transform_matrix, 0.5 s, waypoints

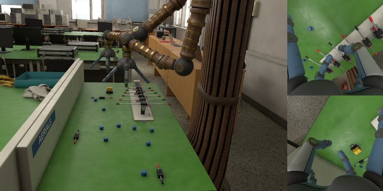R 681 -508 153, 0 0 -100, -5 100 0, 37, tips 0 -29 179, 146 0 157, 0 28 179, -145 0 159. L 481 -27 171, 1 -1 -100, 13 -99 1, 33, tips 0 27 179, 146 0 158, 1 -26 178, -144 0 159. Base. Camera 339 1572 624, 1 -95 -31, -100 -3 4
right matrix: -0.999 -0.049 0.003 0.681 -0.049 0.999 -0.003 -0.508 -0.003 -0.003 -1.000 0.153; gripper: 0.037; thumb: 0.000 -0.029 0.179; index: 0.146 0.000 0.157; middle: 0.000 0.028 0.179; ring: -0.145 0.000 0.159
left matrix: 0.992 0.129 0.006 0.481 0.129 -0.992 -0.012 -0.027 0.005 0.012 -1.000 0.171; gripper: 0.033; thumb: 0.000 0.027 0.179; index: 0.146 0.000 0.158; middle: 0.001 -0.026 0.178; ring: -0.144 0.000 0.159
base: 0.000 0.000 0.000

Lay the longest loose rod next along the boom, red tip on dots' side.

right matrix: -0.995 -0.100 -0.003 0.694 -0.100 0.995 0.001 -0.353 0.003 0.001 -1.000 0.120; ring: -0.146 0.000 0.158
left matrix: 0.991 0.131 0.007 0.522 0.131 -0.991 -0.002 0.070 0.006 0.003 -1.000 0.169; ring: -0.146 0.000 0.157
